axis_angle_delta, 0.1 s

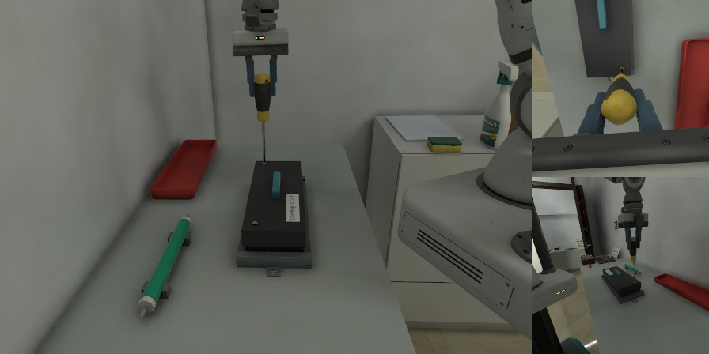R 439 349 238, -6 1 -100, 42 91 -1, 33. Base. Camera -323 661 422, 84 -35 -43, -39 -92 -2

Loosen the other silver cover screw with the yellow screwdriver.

position: 0.0 0.0 -0.2; rotation: -0.01 -0.01 1.00 28.8; gripper: 2.4
base: 0.0 0.0 0.0
